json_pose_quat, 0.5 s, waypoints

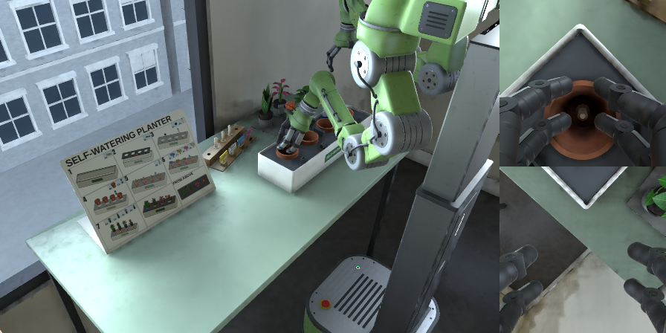R 489 -348 1035, 0 -1 -100, 71 71 -1, 77, tips 18 -46 147, 18 47 147, -18 47 147, -18 -47 147. L 408 123 925, 31 32 -90, 71 -71 -1, 17, tips 18 16 146, 18 -17 147, -18 -18 147, -18 19 147. Base. Camera -309 1069 1744, 54 -58 -61, -73 -68 0
{"right": {"position": [0.489, -0.348, 1.035], "rotation": [0.000, 0.383, 0.924, -0.003], "gripper": 0.077, "thumb": [0.018, -0.046, 0.147], "index": [0.018, 0.047, 0.147], "middle": [-0.018, 0.047, 0.147], "ring": [-0.018, -0.047, 0.147]}, "left": {"position": [0.408, 0.123, 0.925], "rotation": [0.091, -0.900, -0.372, -0.208], "gripper": 0.017, "thumb": [0.018, 0.016, 0.146], "index": [0.018, -0.017, 0.147], "middle": [-0.018, -0.018, 0.147], "ring": [-0.018, 0.019, 0.147]}, "base": [0.000, 0.000, 0.000]}

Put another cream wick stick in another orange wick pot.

{"right": {"rotation": [0.006, 0.383, 0.924, -0.002], "thumb": [0.018, -0.047, 0.147], "ring": [-0.018, -0.046, 0.147]}, "left": {"position": [0.464, 0.142, 0.963], "rotation": [0.074, -0.930, -0.298, -0.201], "gripper": 0.022, "thumb": [0.018, 0.019, 0.146], "index": [0.018, -0.019, 0.147], "middle": [-0.018, -0.018, 0.146], "ring": [-0.018, 0.019, 0.146]}, "base": [0.001, 0.000, 0.000]}
